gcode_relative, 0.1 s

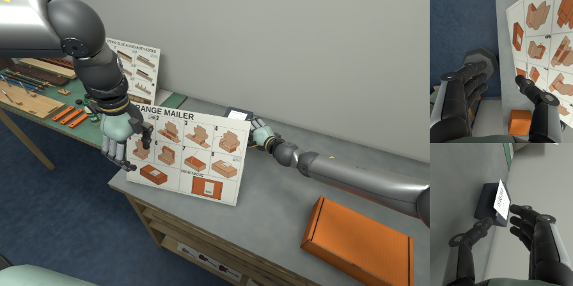R 763 36 103, 74 58 -35, 27 21 94, 30, tips 0 -25 145, 23 23 147, 0 23 147, -23 23 147. L 424 300 272, 0 0 -100, 95 -32 0, 50, tips 0 35 145, 23 -33 147, 0 -33 147, -23 -33 146. Base. Camera 133 20 685, 66 16 -73, 24 -97 0

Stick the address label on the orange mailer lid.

T1 G91 G1 X5.0 Y6.0 Z-11.1 A0.0 B0.0 C0.0 S30.8
